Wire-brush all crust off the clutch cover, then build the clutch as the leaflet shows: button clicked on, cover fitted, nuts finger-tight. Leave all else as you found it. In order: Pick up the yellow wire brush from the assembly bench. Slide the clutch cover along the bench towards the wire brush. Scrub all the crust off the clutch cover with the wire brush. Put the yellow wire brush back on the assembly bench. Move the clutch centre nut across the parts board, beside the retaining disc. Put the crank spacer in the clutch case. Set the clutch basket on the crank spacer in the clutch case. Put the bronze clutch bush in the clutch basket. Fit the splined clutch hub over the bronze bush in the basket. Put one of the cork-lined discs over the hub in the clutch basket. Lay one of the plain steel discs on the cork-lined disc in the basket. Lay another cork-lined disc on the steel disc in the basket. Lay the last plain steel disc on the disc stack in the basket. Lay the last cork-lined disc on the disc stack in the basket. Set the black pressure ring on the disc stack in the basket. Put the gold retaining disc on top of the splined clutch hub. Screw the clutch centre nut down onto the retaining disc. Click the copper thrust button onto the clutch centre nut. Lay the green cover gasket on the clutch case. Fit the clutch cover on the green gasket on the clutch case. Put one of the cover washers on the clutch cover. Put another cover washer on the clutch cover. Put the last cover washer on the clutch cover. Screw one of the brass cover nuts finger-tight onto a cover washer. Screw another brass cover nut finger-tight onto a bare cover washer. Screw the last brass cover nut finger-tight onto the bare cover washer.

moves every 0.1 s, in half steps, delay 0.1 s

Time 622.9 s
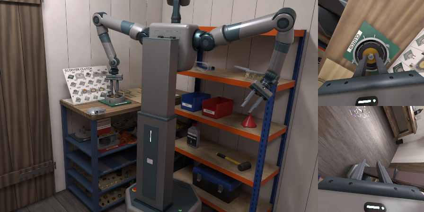C515 R630604625439571465422440516042e661478616 L415631792500600500400500501031e389484793

L500466498500402500500
L502470500500390500500
L502472504500388500507
L515476519500398500500
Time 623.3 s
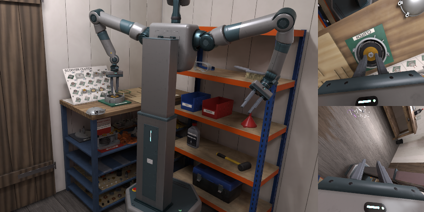C515 R630604624439571465422440516042e662479616 L415625792500600500417500444033e386480783

L535480537500410500500
L560484564500428498500
L577488587500442498500
L589492601500452500500
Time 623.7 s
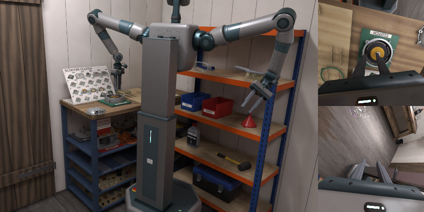C515 R630604624439571465422440516042e662479616 L422622800500600500459500409038e383481778

L595494605500454500500
L597496607500456500500
L595500605502456500500
L595508605502456500500
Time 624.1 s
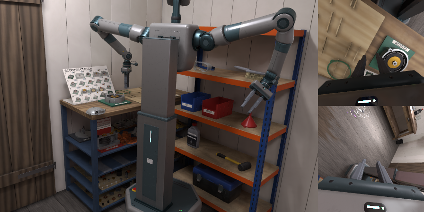C515 R630604625439571465422440516042e662479616 L439621820500600499488499401038e385493789

L595516603502456500500
L593520603502460500500
L593522603502466500500
L593522603502476500500
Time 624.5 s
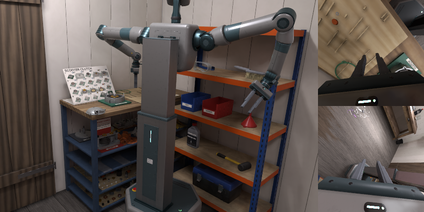C515 R630604625439571465422440516042e662479616 L456624839500600499515499401038e392508805

L593524603502486500500
L593524601e581568579
L593526601
L589528599
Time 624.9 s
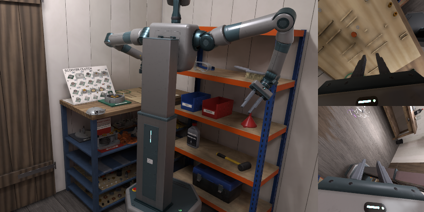C515 R630604625439571465422440516042e661478616 L473629858500600499523499403038e404523820

L583532593
L568530574
L548524554
L525514529
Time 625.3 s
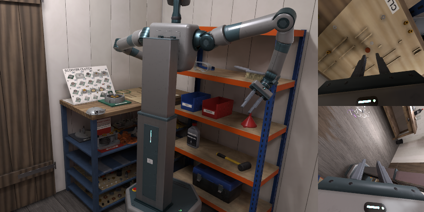C515 R630604625439570465422440516042e662478616 L488634874500600499523499403038e421533832

L510504512
hold
hold
hold
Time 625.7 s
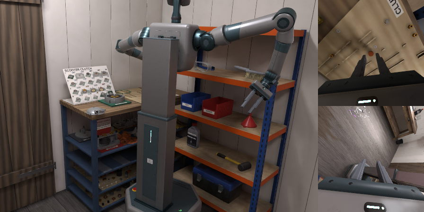C515 R630604624439571465422440516042e661478616 L490635877500600500523500403038e425535834

L498508498
L498518498
L498530498
L498538500
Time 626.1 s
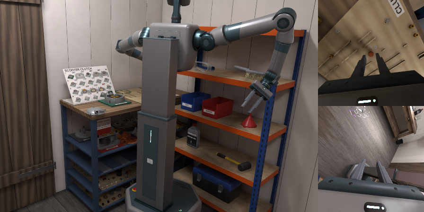C515 R630604624439571465422440516042e661478616 L490638877500600500523500403038e425536834

L498538500
L498532498
L500520498500500498500
L498512498
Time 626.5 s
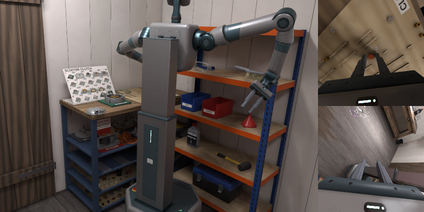C515 R630604625439571465422440516042e661478616 L490644877500600500523500403038e427539834

hold
hold
hold
L500498500500500500462
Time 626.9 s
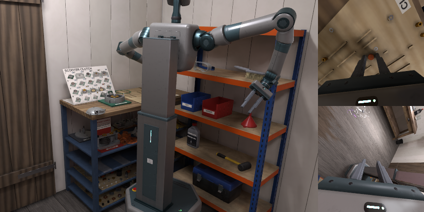C515 R630604624439571465422440516042e661478616 L490645877501600500523500403038e427540834

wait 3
L498498498
hold
hold
L498488498
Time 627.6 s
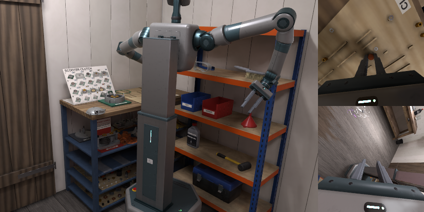C515 R630604624439571465422440516042e661478616 L490645877501600500523500403023e427540834

L496476496
L485456483
L469440467
L448430442
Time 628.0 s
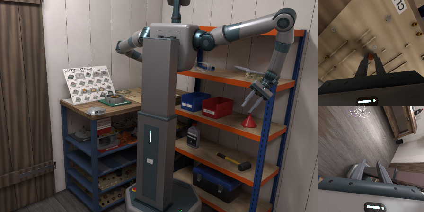C515 R630604625439570464422440516042e661478616 L489640875500600500523500403023e425538833

L429434422
L413446403
L405460395
L402468391
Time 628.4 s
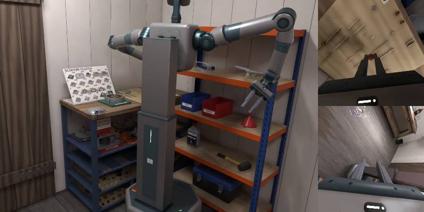C515 R630604624439571465422440516042e661478616 L476629861501600501523501403023e411528825

L402472391
L402474389
L402474389e433420414
L402476389e441422408
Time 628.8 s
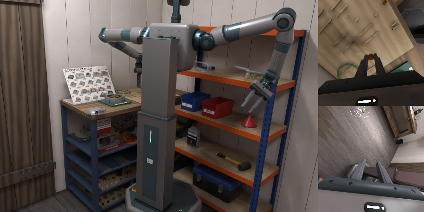C515 R630604625439571465422440517042e662478616 L459624841500600501523500403023e396514810

L404480389
L402490389
L402500391
L402508391
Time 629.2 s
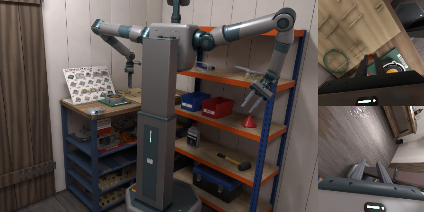C515 R630604624439571465422440516042e661479616 L441621821501600500523500403023e386499793

L402512391e482440427
L403514393
L411514399
L431512420
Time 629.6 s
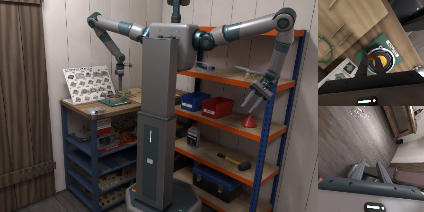C515 R630604624439571465422440516042e662478616 L423624802501600500523500403023e382487780

L452508444
L473504471
hold
hold
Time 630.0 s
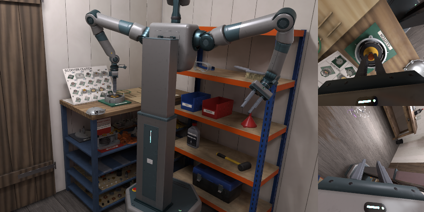C515 R630604624439571465422440516042e662479616 L415625792501600500523500403023e381483773

hold
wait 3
L500500500
L502500502
hold
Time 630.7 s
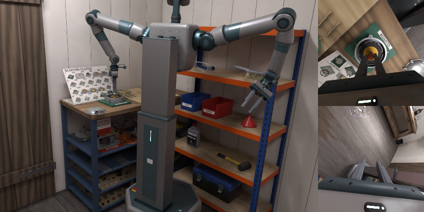C515 R630604624439571465422440516042e662479616 L415625792501600500523500403023e381483773

hold
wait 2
L498504498
L498510500
L500518500
